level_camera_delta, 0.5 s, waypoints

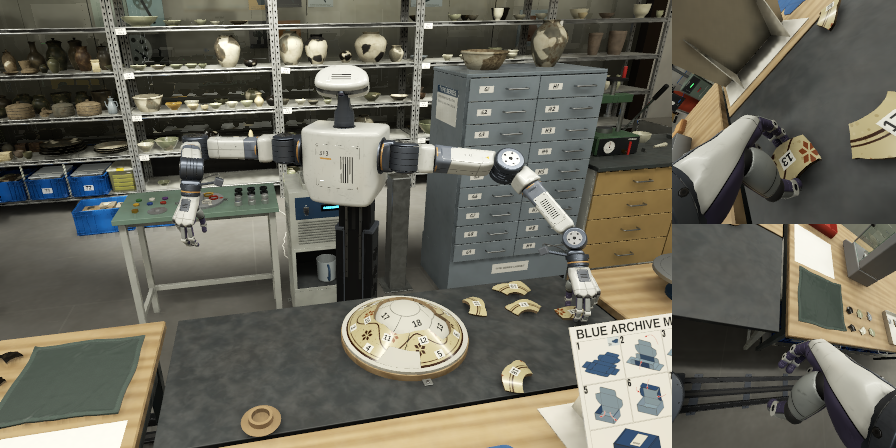R -458 636 1376, 11 94 33, -31 35 -89, 49, tips 15 15 124, 24 79 125, 6 79 125, -10 40 66, -22 39 59. L 722 831 1206, 2 100 4, 1 -4 100, 56, tips 15 -10 124, 24 -81 125, 7 -81 125, -10 -40 64, -21 -39 58. Base. Camera 849, -1 40 92, 100 2 0

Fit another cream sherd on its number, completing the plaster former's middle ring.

R500500500500500500499t500500500i500500500m500500500r500500499l500500500 L474441475503492500484t500488500i500507500m500508499r500500495l500500496 B500500500
